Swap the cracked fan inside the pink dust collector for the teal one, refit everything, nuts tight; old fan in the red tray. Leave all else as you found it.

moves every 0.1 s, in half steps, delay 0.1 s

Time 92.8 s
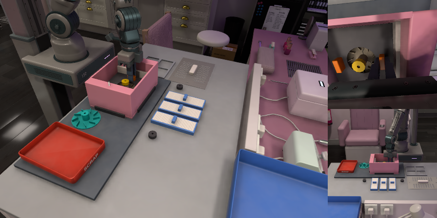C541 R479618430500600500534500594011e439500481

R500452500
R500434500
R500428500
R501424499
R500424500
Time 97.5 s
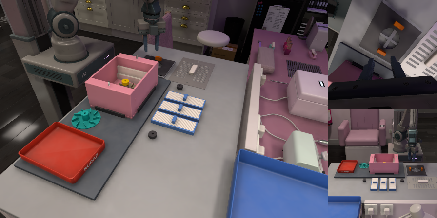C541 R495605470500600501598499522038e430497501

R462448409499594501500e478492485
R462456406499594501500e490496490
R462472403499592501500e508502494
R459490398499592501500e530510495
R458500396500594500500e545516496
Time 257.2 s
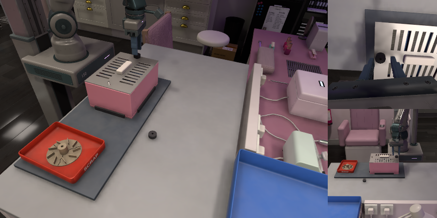C541 R484593441500600500488500401038e424494491

R525496407500398500500
R529504392500398500500
R528506389500396500500
R527504388500396500500
R527504388500396497500
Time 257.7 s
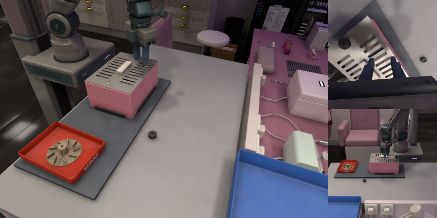C541 R491592415500600500571500430038e438500481

R528504389500396497500
R527508390499396499500
R525526405500396500500
R521548417500398500500
R518570426499398499500
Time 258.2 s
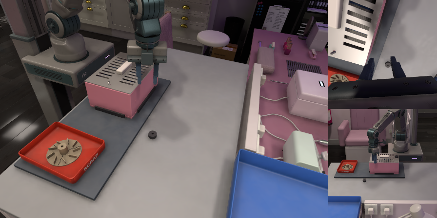C541 R498596388500600501599500515038e449511459

R518582429499396499500
R518588432499396499500e521566426
R517584433500396500500e515568429
R514566447499398499500e506556439
R509546462500404497500e497540453
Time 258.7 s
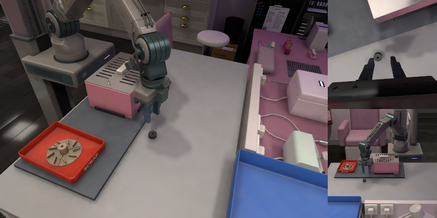C541 R502617370499600500547500588038e454528439

R504524482499438499500e497520475
R503508494500476500500
R501498501500496500500
hold
R499502501
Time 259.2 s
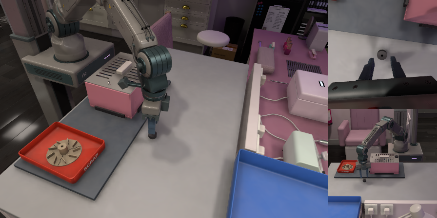C541 R503622367500600500512500599038e454533433

R500518500
R500534500
R500540500
R500536500
R500528500
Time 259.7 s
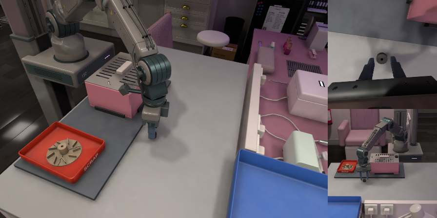C541 R503628367500600500512500599038e454535432

R500522500
R499512501
hold
R500500500
hold
R500500500500500500462
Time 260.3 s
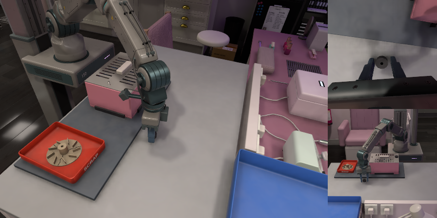C541 R503632367500600500513500599038e455537431

hold
hold
hold
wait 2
R500478500500494500500
R499454501500484500500
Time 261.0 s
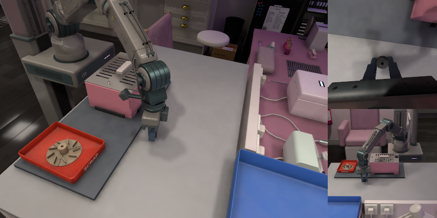C541 R503632367500600500513500599026e455537431

R490426507499460499500
R479414516500438500500
R467406523500428500500
R458406529500424500500
R456406532500424500500
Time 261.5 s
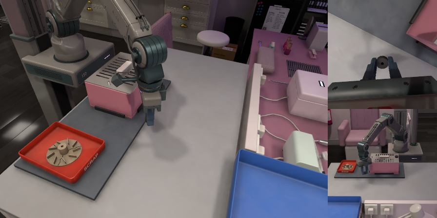C541 R499614370500600500473500596026e447526435

R456410535501424501500
R451420537501424501500
R444430541500424500500
R433444550500424500500
R426454557500424500500
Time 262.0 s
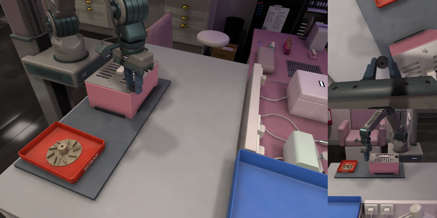C541 R487592379500600500418501557026e432509444

R425462558501424501500
R428466556501424501500
R442480544501424501500
R460496531500426500500
R479518516500436500500
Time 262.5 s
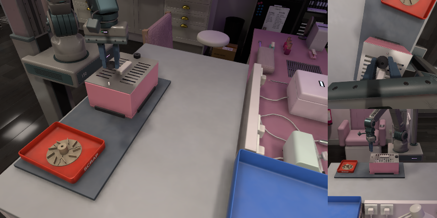C541 R468583393500600499400500492026e415497458

R492530506500450500500
R497524500501472501500
hold
hold
hold
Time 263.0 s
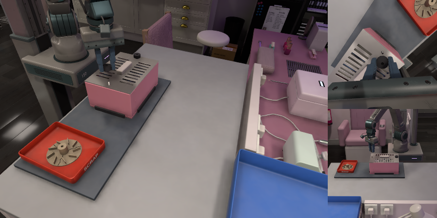C541 R465587395500600500410500457026e414497459

R499514499
R499530499
R499540499
R499538499
R500530500
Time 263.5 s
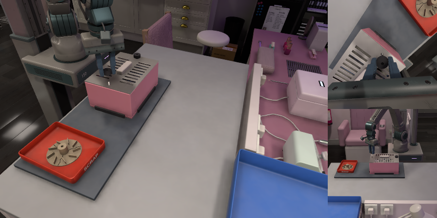C541 R465592394500600500410500457026e414498457

R500522500
R500518500
R500516500
R500510500
hold
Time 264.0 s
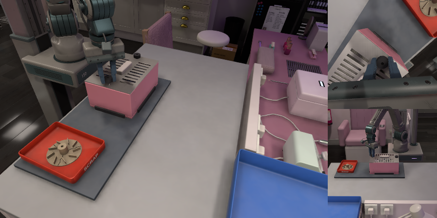C541 R465598394500600500410500457026e416499455

hold
R500502500
R500504500
R500508500
R500510500
hold
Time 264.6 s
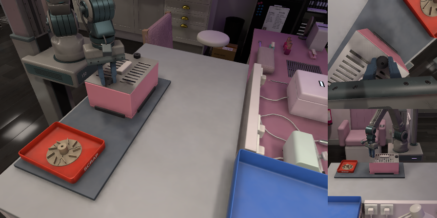C541 R465600394500600500410500457026e416499454

R500504500
hold
hold
R500504500500542500500
R500504500500586500500
R500504500500610500500
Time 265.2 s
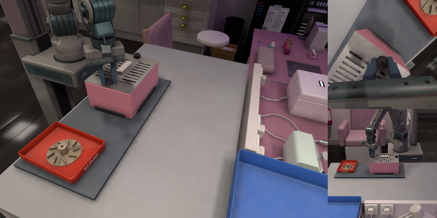C541 R465600394500600500406500466026e416499454

R500504500500612500500
R499504501500612500500
R499504501500612500500
R499504501500612500500
R499504501499612501500
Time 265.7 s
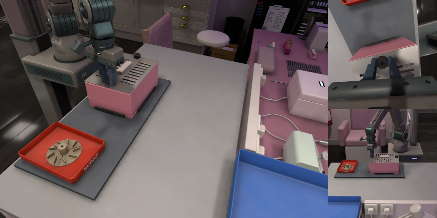C541 R465600394500600500420500559026e419499457

R499504501499612501500
R499504501499612501500
R499504501499612501500
R499504501499612501500
R499504501499612501500
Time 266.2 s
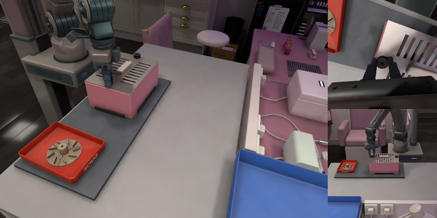C541 R465600394501600500506500600026e423499459

R499504501499610501500
R499504501501610501500
R499504501500612503500
R500504503500612503500
R500502503501612501500
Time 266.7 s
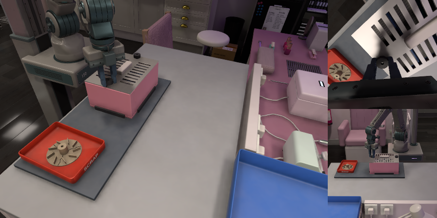C541 R465600394501600500586500551026e426499461

R500502503501612501500
R500502503501612501500e526506514
R500502503501612501500
R500502503501612501500
R500502503501612501500
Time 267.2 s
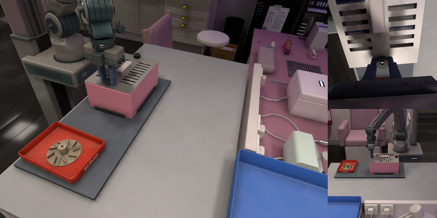C541 R465600394500600499589499455026e431500465

R501502501501610501500
R501502501500610500500
R501502501500612500500
R500502500500612500500
R500502500500612500500
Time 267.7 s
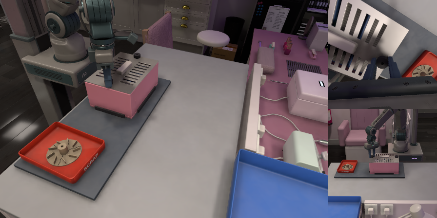C541 R465600394500600499512499401026e437502468

R500502500500612500500
R500502500500604500500
R500502500500566500500
R500502500500528500500
hold
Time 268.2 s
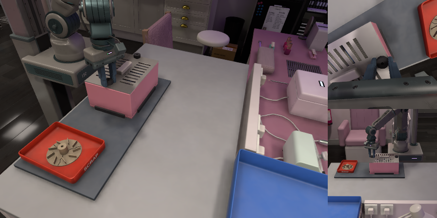C541 R465600394500600500431499428026e444504471

hold
R499502499500500500511
hold
hold
hold
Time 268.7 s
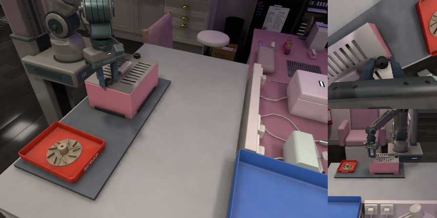C541 R465601394500600500430499429037e444505471

R500500500500492500500
R501500501500456500500
R501500501500416500500
R499498501501394499500
R500498500501390499500
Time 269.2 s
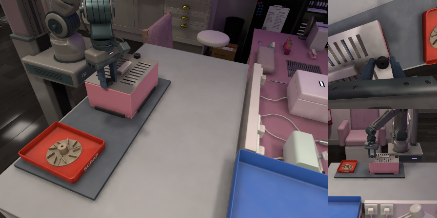C541 R465601395499600500454499411037e441503470

R500500500500390500500
R500500500500390500500
R500500500500390500500
R500498500500390500500
R500500500500390500500
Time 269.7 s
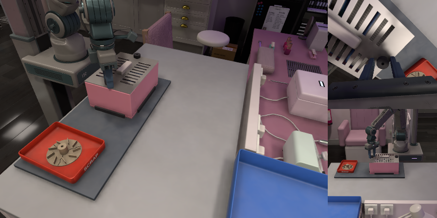C541 R465601394500600500549500413037e434501466

R500500500500390500500
R500500500500390500500
R500498500501390501500
R500500500501390501500
R500500500501390499500
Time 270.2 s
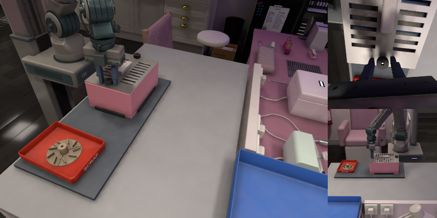C541 R465600394500600499600500503037e428500463

R500500500501392499500
R500498500500392500500
R500500500500390500500
R500500500500390500500
R500500500500390500500
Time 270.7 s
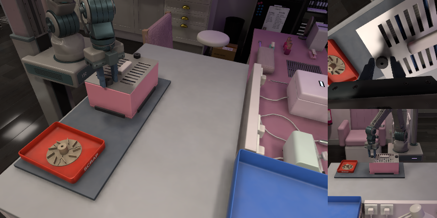C541 R465600395500600500561500579037e425499460

R500500500500390500500
R500500500500390500500
R500500500500390500500
R500500500500390500500
R500500500500390500500
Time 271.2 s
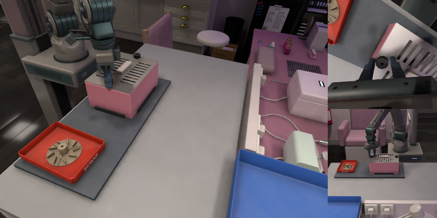C541 R465600394500600500458500591037e421499458

R500500500500390500500
R500500500500390500500
R500500500500390500500
R500500500500390500500
R500498500500390500500
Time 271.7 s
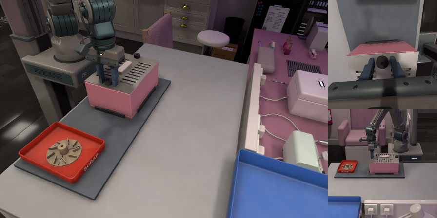C541 R465600395500600499401500514037e418499455

R500498500500398500500
R500500500500434500500
hold
hold
R500500500500500500463
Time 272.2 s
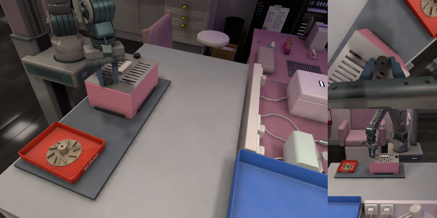C541 R465600394500600499410500457037e416499454

hold
hold
hold
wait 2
R500500500500544500500
R500500500500588500500
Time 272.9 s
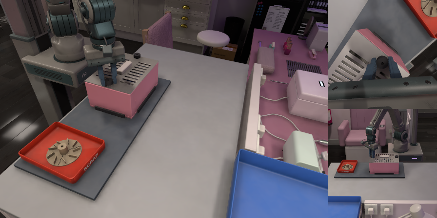C541 R465600394500600499409500459027e416499454

R500500500500608500500
R500500500500610500500
R500500500500610500500
R500500500500610500500
R500500500500610500500
